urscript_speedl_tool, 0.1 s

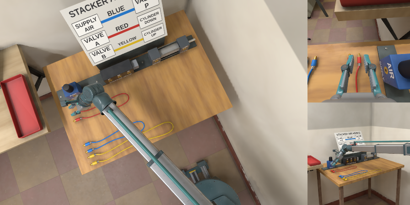R -417 1011 117, -66 70 -28, -38 0 92, 27. Base. Camera 1090, 0 99 15, 100 0 0

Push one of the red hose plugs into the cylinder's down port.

speedl(in_tool([-0.018, 0.001, 0.025, 0.00, 0.00, 0.00]), a=5)
rq_move(182)
set_base([0.000, 0.000, 0.00])
